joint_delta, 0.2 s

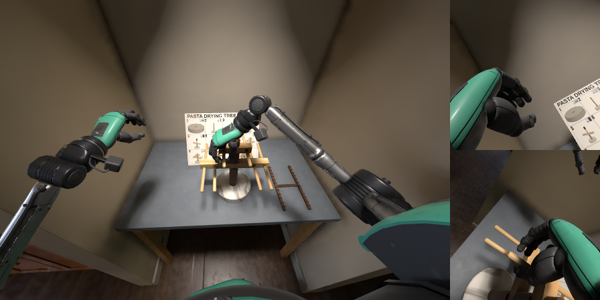R joints 42 37 -33 103 77 -86 -37, 457 -115 293, 2 -2 -100, 19 98 -1, 19, tips 15 29 125, 24 64 126, 6 64 126, -10 41 64, -22 40 57. L joints 14 37 -14 122 29 -32 20, 547 134 402, 68 -39 -63, -61 19 -77, 20, tips 15 -30 125, 21 -64 125, 4 -64 125, -12 -65 122, -28 -67 109. Torso joints 366. Base. Head -15 40. Camera 93 -21 672, 72 -19 -67, -25 -97 1

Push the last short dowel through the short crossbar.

R515499504505508484513501t500500500m500501500r500500501l500500501 L500500500500500500500501t500501500i500499500m500500500l500500500 B500500500
